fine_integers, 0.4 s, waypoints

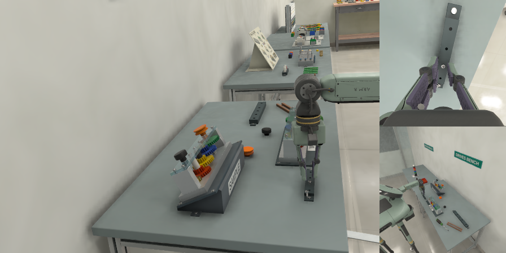R 649 309 49, 0 0 -100, -99 12 0, 18. Base. Camera 915 1337 568, 5 -95 -32, -99 -2 -11
64920,30917,4900,-20881,23444,68,1825,0,0,0

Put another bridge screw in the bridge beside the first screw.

64822,30804,3150,-20871,23444,71,1827,1,-2,0
